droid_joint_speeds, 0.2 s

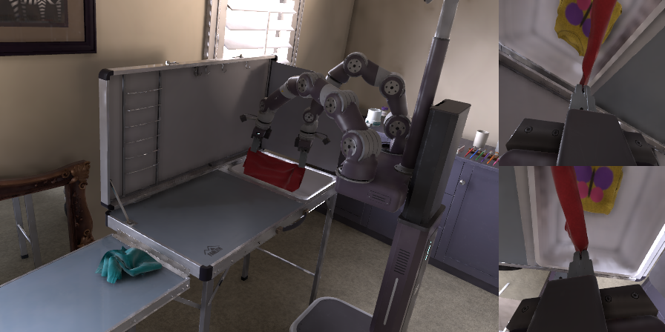R joints -17 20 37 99 0 23 -3, 396 -86 889, 1 0 -100, 34 -94 0, 2. L joints -20 48 19 61 0 35 -139, 602 -8 919, 26 -9 -96, -33 93 -18, 2. Torso joints 716. Base. Camera -401 1546 1580, 51 -78 -37, -81 -58 11

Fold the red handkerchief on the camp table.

[0.00, 0.21, 0.04, -0.14, 0.03, -0.07, -0.03, 0.96, 0.02, 0.14, 0.01, -0.07, 0.04, -0.03, -0.04, 0.98, 0.000, 0.000, 0.000, 0.00]
